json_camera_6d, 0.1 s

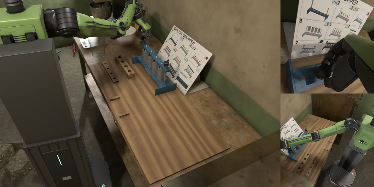R 21 -376 1547, -15 77 61, 92 33 -19, 17, tips 6 32 122, 25 67 125, 6 61 124, -10 43 56. Base. Camera 969, 0 -75 -66
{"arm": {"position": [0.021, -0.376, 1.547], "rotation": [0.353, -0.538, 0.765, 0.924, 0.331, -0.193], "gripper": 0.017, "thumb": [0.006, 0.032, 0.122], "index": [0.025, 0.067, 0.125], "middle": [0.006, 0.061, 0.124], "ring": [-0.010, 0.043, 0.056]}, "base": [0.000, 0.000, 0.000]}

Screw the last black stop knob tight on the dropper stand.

{"arm": {"position": [0.022, -0.379, 1.548], "rotation": [0.353, -0.544, 0.761, 0.924, 0.331, -0.191], "gripper": 0.003, "thumb": [0.008, 0.033, 0.122], "index": [0.025, 0.066, 0.125], "middle": [0.006, 0.061, 0.124], "ring": [-0.011, 0.043, 0.055]}, "base": [0.000, 0.000, 0.000]}
